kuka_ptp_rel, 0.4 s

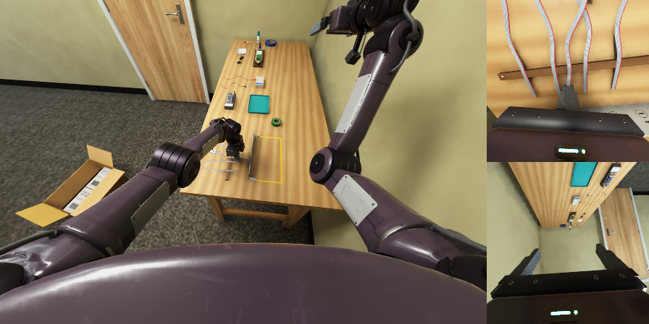R joints 56 0 19 85 -33 -81 15, 746 -288 527, 86 7 -50, -5 100 4, 110. L joints 60 -12 -15 5 -28 -63 -66, 620 24 23, -4 -9 -100, 94 -33 -1, 0. Torso joints 830. Camera 129 -2 728, 55 -1 -84, -1 -100 0

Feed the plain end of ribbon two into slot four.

R: PTP_REL {A1 -0.13, A2 -0.02, A3 0.04, A4 0.10, A5 -0.03, A6 0.05, A7 -0.01}
L: PTP_REL {A1 -4.79, A2 3.11, A3 -6.62, A4 11.56, A5 -16.35, A6 -0.72, A7 22.63}
L: GRIP(1.4)
SET_torso({t1 0.9})
